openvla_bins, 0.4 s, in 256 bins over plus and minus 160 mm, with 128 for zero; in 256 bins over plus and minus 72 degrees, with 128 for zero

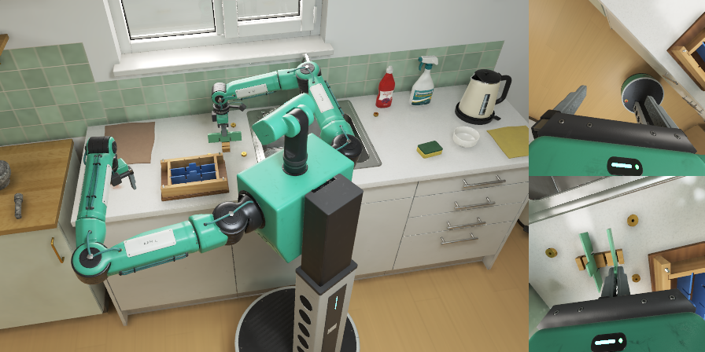R -178 -192 2079, 3 71 70, 9 70 -71, 3. L -503 61 1604, 2 72 70, 78 -45 44, 110. Base. Camera 1408, -2 -72 -70

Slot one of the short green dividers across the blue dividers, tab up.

117 112 83 129 144 143 1 128 128 128 128 128 128 255 128 128 128
